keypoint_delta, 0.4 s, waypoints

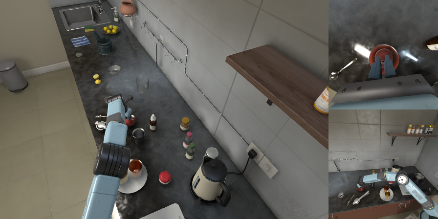R -206 1026 853, 14 94 32, 92 0 -40, 13. Camera 1100, 2 74 67, 100 -3 0

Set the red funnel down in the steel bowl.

R499502500481500509520500492
